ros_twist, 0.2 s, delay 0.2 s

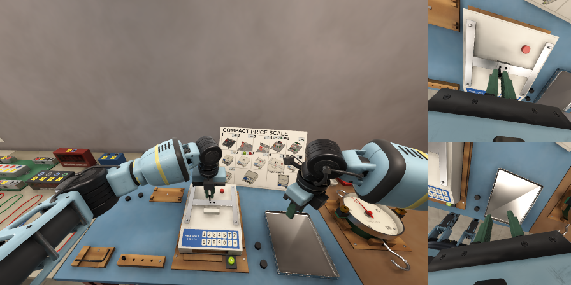R 379 -237 185, 1 0 -100, 51 -86 0, 33. L 467 31 135, -1 -1 -100, 1 -100 1, 8. Base. Camera 116 3 602, 84 3 -55, 3 -100 0

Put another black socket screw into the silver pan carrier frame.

right_twist: {linear: {x: 0.000, y: 0.000, z: 0.000}, angular: {x: 0.00, y: 0.00, z: 0.00}}
right_gripper: {position: 0.033}
left_twist: {linear: {x: 0.000, y: -0.005, z: -0.005}, angular: {x: 0.00, y: 0.00, z: -0.04}}
left_gripper: {position: 0.000}
cmd_vel: {linear: {x: 0.000, y: 0.000}, angular: {z: 0.00}}
